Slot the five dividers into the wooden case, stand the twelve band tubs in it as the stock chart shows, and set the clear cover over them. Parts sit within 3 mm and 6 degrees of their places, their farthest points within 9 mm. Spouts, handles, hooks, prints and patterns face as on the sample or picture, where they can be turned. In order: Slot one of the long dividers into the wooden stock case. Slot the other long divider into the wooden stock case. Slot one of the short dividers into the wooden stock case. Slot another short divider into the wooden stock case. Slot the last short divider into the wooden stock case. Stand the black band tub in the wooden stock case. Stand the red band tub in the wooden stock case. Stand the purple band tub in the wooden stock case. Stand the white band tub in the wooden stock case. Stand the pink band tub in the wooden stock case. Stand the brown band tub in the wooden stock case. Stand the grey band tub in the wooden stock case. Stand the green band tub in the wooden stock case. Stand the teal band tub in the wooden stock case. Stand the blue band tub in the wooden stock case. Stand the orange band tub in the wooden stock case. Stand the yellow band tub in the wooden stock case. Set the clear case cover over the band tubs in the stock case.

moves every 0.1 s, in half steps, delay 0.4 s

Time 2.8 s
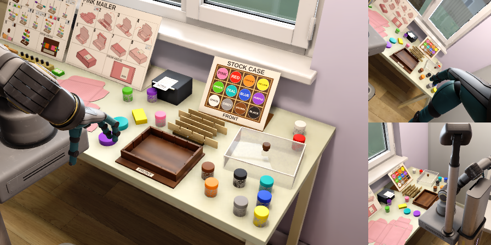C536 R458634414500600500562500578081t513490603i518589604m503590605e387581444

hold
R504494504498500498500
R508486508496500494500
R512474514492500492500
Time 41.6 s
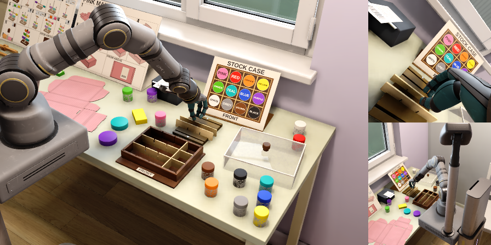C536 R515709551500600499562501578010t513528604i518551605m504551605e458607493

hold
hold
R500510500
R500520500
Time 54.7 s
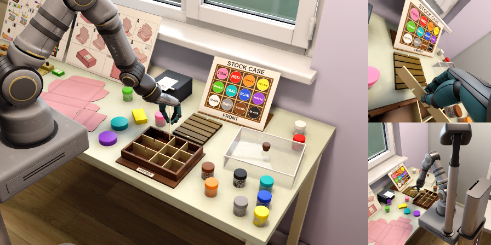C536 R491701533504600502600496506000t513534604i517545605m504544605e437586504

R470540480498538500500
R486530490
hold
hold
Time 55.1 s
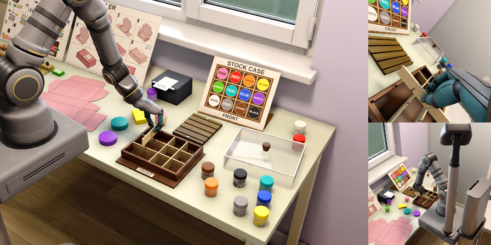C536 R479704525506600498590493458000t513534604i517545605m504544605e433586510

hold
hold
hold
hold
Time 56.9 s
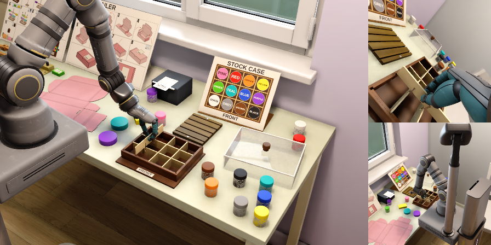C536 R476709523506600497590493456000t513534604i517545605m504544605e434590513

hold
R500506500
hold
hold
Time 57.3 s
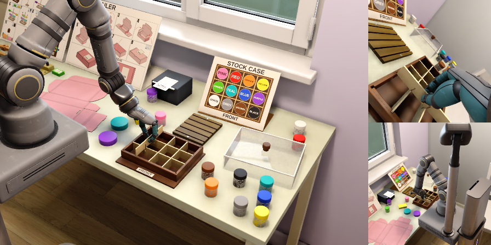C536 R476711523506600497590493456000t512534604i517545605m503545605e435591514

hold
R500498500
R500492500
R502490500m500496498
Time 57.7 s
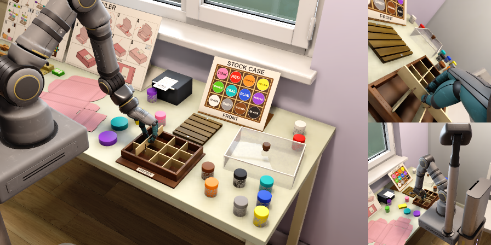C536 R476711523506600497590493456000t512534604i517545605m503545605e435591514

R502488500
hold
hold
hold
hold
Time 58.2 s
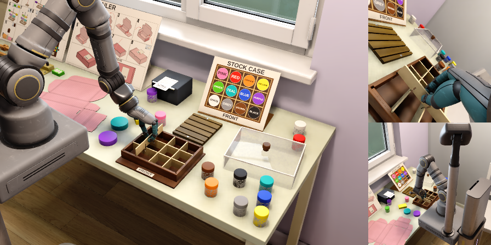C536 R476710523506600497590493456000t512534604i517545605m503545606e435590514

R502500500500502500500
R502504500
R502506500
R500508500
R500510500
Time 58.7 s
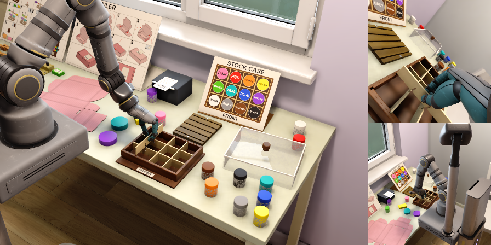C536 R476709523506600497590493456000t512534604i517545605m503545605e434590513

R500510500
R500510500
hold
hold
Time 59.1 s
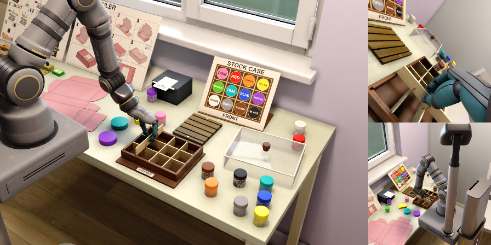C536 R476710523506600497589493455000t512534604i517545605m503545605e435590514

hold
R500502498
hold
Rt500512496i500492497m501494497
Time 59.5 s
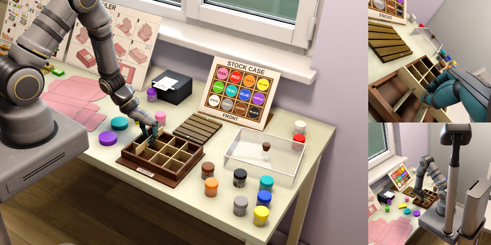C536 R476712523506600497589493455000t512534604i517545605m503544605e436592515

R500508500t502521491i500486494m501492496
R500514500t503526486i499482491m501490494
R500520500i498483491m501489494
R502522502t501526486i496484492
R502526500i497483491
R502530500i498482491
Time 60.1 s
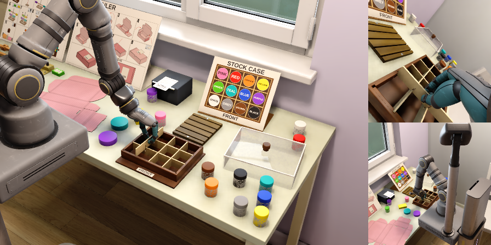C536 R476712523506600497589493455000t513534604i518545605m503544605e436592515

R502526500
R502520502
hold
hold
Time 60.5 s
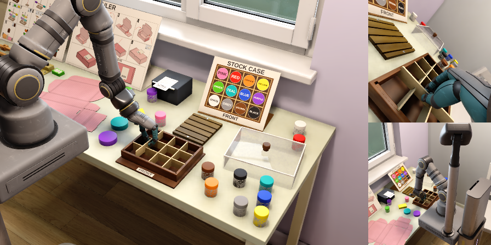C536 R476716523506600497589493455000t513535604i518545605m504544605e437595517

hold
R502506502t501514494i498491496m500494497
R502504502t501500500i500499500m500499500
R502502502t500499500i500501500m500501500
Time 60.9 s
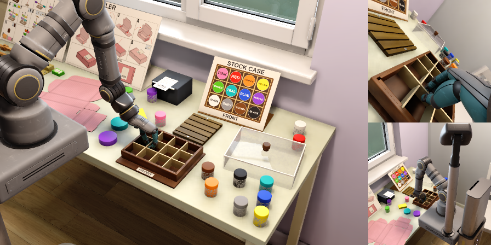C536 R476718523507600497589493455000t513535604i519545605m504544605e438597518

Rt500499500i501502500m500502500
Rt500499500i500502500m500502500
R500496500t500498500i500503500m500503500
R502474498t500491500i500508500m500509500
R508450496t500486500i499513500m500514500
R536434482t500482500i499517500m500516500
R570436465500498502500t500481500i499518500m500518500
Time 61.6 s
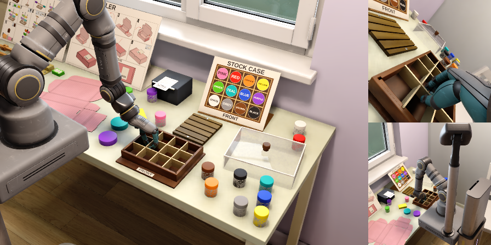C536 R476719523506600497589493455002t513532604i519547605m504546605e438598518

R603450447t500484500i499516500m500516500
R625468436502498504500
R635482430502498504500
R637488428502496504500
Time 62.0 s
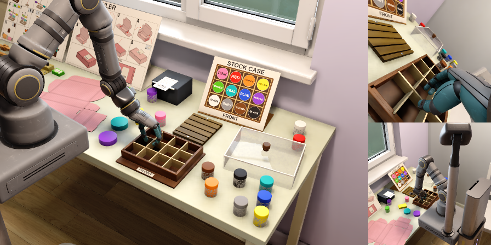C536 R478711522506600497589493455028t513519605i519560605m504559605e436592514

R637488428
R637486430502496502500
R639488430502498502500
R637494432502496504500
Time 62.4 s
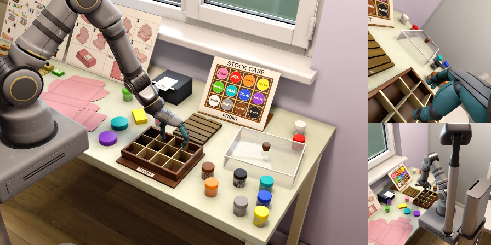C536 R499704511504600498590496456058t513504605i518575605m504575605e440589506

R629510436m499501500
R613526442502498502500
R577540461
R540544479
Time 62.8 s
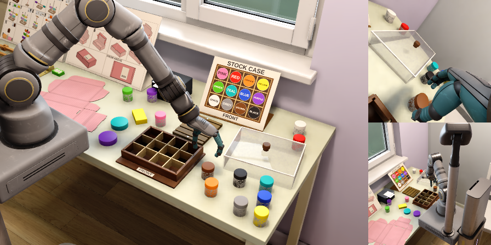C536 R523702498502600499591498458059t513503605i518575605m504575605e450595497

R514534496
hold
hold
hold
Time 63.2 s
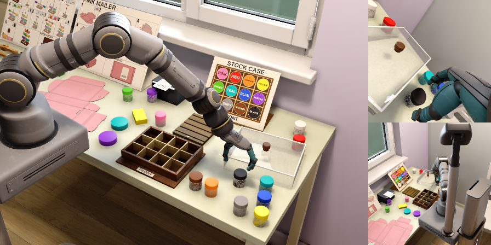C536 R544706487499600500591500459060t513503604i518575605m503576605e460608485

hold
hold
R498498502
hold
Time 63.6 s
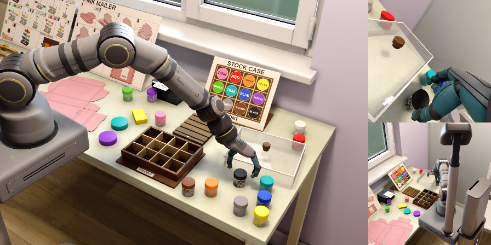C536 R546710487500600500591500459060t513503604i518575605m503576605e462613484

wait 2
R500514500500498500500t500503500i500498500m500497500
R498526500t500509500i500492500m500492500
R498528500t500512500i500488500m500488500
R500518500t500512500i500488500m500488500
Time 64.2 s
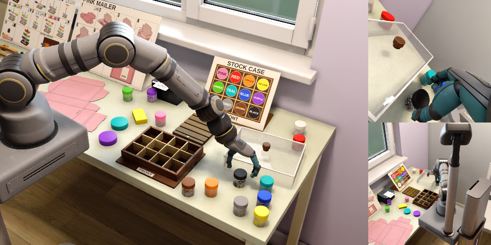C536 R546710487500600500591500459060t513503604i518575605m503576605e462612485

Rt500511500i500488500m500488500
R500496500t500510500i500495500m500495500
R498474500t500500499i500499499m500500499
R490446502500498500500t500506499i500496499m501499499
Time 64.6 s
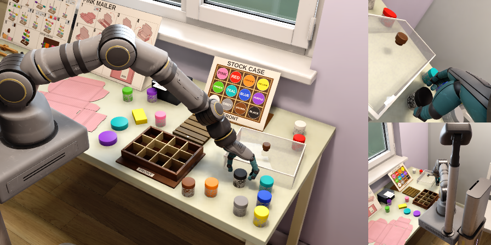C536 R545714487500600500592500460046t513510605i518568605m503569605e463614485

R466418508500488500500t501511497i500492498m501496498
R436408515500478500500t501513498i500491499
R422430517500472500500t501514497i499490498m500494499
R418462517500470500500
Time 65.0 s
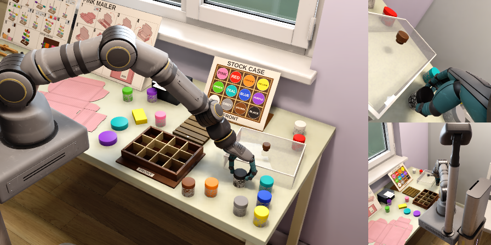C536 R546713487500600500592500460035t513515605i518562606m503562606e462614485

R422488515500472502500
R416498515500472504500
R400502517500468504500
R386500520500462500500
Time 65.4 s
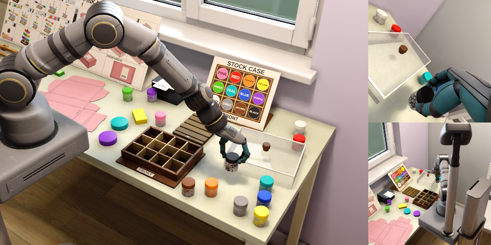C536 R537699489501600500596499471033t513516604i518561605m504562605e455598485

R380506526500456500500
R380516528500456500500
R404530523502464500500
R438536517502476500500
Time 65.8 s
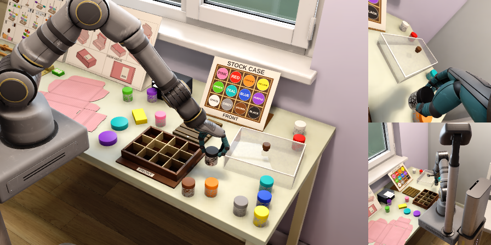C536 R521698492499600500599501489033t513516604i518561605m503561605e447589484

R470530510502488500500
hold
hold
hold
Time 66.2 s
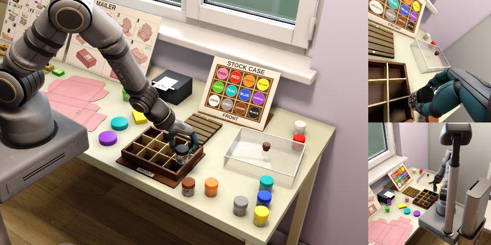C536 R500700496500600499599500514033t513516604i517561605m503561605e442585470

hold
hold
R502500500
R502502498
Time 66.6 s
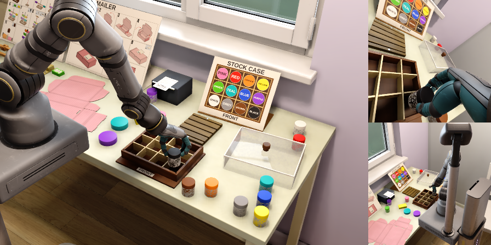C536 R496704497500600500598500519033t513516604i518561605m503561605e444587466

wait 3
R498502502500500502500
R496508502500500504500
R496522502
R498534502
R500538500
